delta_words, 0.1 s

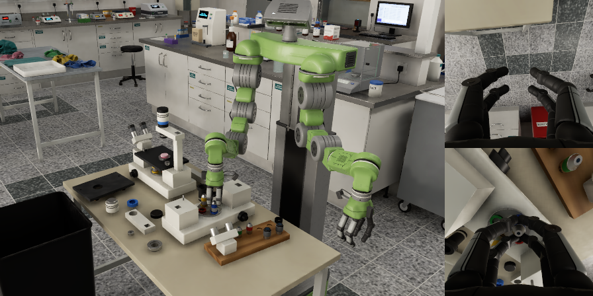R -17 867 1483, 0 100 0, -10 0 -100, 0, tips 19 -7 146, 18 6 146, -18 7 147, -18 -6 147. L 436 798 1154, 0 100 0, 85 0 53, 35, tips 18 25 147, 18 -25 147, -18 -25 147, -18 25 147. Base. Camera 976, 1 39 92, 100 -2 0

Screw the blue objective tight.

R right 1 up 1 near 3 cw 31t500503499i500495498m500495497r500505498 L right 0t500500500i500500500m500500500r500500500 B500500500
